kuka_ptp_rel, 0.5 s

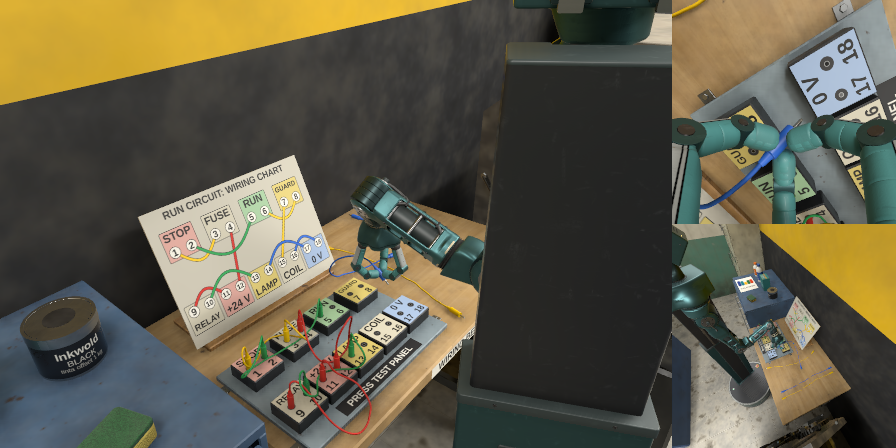R joints -73 6 109 -39 -97 -123, 252 303 100, 3 -3 -100, -100 -7 -3, 10, tips 0 -14 135, 10 6 135, -13 7 136. Torso joints 775. Base. Camera -673 115 757, 84 26 -48, 28 -96 -4

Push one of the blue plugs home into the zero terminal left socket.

PTP_REL {A1 0.70, A2 -3.20, A3 -6.27, A4 1.74, A5 8.40, A6 5.42}
GRIP(0.0)
SET_thumb({thumb_x 0.0, thumb_y -2.0, thumb_z 1.0})
SET_index({index_x 1.3, index_y 1.2, index_z 1.4})
SET_middle({middle_x -2.0, middle_y 2.0, middle_z 1.9})
